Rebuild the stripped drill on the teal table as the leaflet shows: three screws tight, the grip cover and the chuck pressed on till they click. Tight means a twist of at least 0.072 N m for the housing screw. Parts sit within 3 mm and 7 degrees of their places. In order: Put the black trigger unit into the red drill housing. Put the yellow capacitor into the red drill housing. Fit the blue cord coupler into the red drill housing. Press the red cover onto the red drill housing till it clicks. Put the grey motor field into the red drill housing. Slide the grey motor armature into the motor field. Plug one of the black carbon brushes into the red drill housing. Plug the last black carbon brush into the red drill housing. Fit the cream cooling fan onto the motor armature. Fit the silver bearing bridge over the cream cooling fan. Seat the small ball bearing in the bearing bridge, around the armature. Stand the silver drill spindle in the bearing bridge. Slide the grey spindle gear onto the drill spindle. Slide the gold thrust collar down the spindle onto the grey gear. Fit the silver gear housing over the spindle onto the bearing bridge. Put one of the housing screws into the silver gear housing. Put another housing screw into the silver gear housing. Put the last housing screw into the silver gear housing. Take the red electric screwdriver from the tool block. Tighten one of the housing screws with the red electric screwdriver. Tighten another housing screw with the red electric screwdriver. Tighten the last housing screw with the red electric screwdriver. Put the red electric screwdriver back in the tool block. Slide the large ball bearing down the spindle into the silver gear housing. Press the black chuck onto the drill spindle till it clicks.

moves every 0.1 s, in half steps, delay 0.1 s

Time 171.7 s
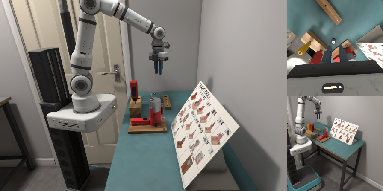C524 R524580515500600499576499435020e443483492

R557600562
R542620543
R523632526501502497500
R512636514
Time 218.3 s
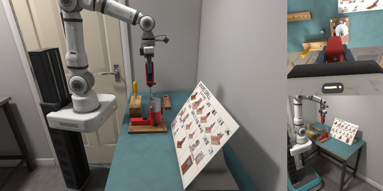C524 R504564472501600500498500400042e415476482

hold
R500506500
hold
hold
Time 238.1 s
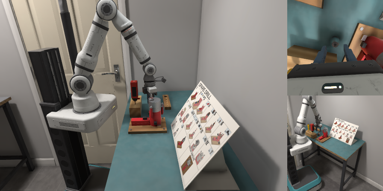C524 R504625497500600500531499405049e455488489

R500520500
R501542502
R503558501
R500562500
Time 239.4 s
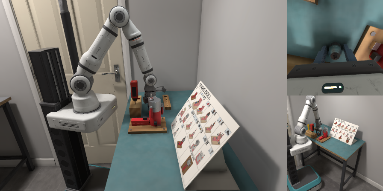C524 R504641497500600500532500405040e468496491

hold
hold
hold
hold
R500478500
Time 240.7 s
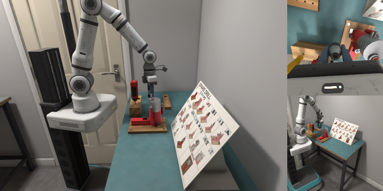C524 R504597484501600500519500402033e435480484

R501414406500528500500
R502434403498528501500
R502454412498526501500
R500486438498520501500
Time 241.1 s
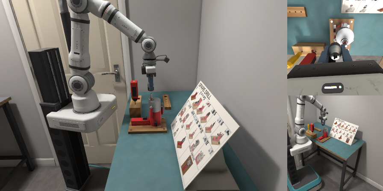C524 R504585466501600501500501400033e426478480

R501512465
R501518486498504501500
hold
hold
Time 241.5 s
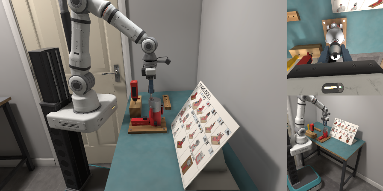C524 R505588463500600500497500400033e428478479

hold
R500500500
R497504499
R497508499
R498510501
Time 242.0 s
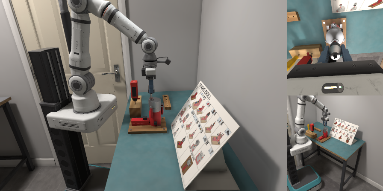C524 R504588463500600500497500400033e428478479

R500512500
R500512500
R500510500
R500510500
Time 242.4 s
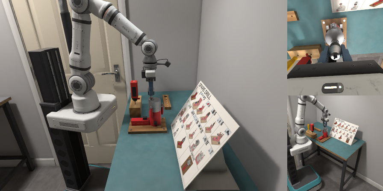C524 R504591463500600500497500400033e430479478

R500510500
R500510500
R500510500
R498512501
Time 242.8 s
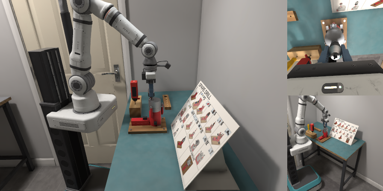C524 R504594463500600500497500400033e432479478

R498512501
hold
hold
R499500498
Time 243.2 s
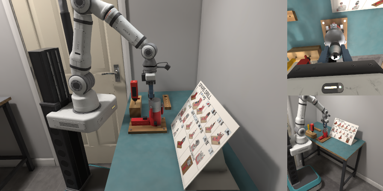C524 R504594464500600500497500400033e432479478

R499494498
hold
R500494500
hold
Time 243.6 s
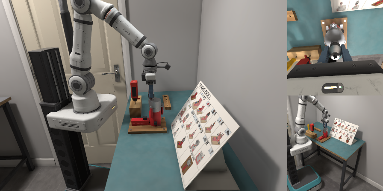C524 R504594463500600500497500400033e432479478

hold
R500500500
R500504500499500498514
R500504500500500500511
hold
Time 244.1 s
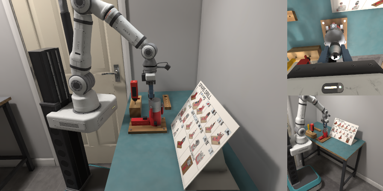C524 R504594463501600500497500400038e432479478

hold
hold
hold
hold
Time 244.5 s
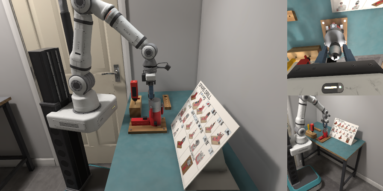C524 R504595463500600500497500400044e432479478

hold
R500482500
R500462500
R496440500
R489426504
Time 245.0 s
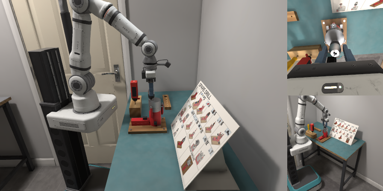C524 R504586463500600500497500400044e428478479

R469410510
R447408515
R442424516
R455448513
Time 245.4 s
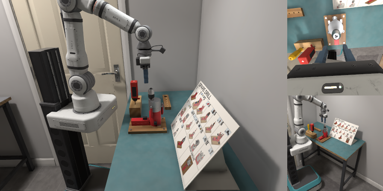C524 R495570466501600500497500400044e411476482

R477474508
hold
hold
hold
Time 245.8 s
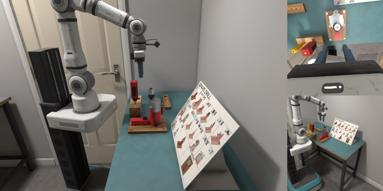C524 R492567467500600500497500400044e407476483

hold
hold
hold
hold
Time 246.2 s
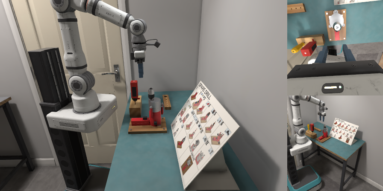C524 R492567467500600500497500400044e407476483

hold
hold
hold
hold
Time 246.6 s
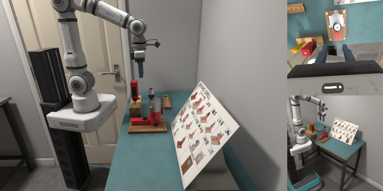C524 R492567467500600500497500400044e407476483

done
